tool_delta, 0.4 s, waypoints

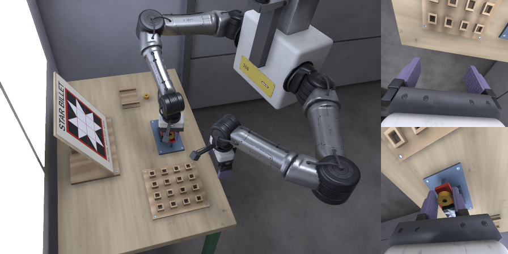R -14 951 802, 0 100 0, -100 0 -5, 33. L 156 876 623, 0 100 0, -28 0 96, 94. Camera 1034, 5 75 66, 100 -7 0

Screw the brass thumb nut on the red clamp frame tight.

R500501500500500386500 L500500500
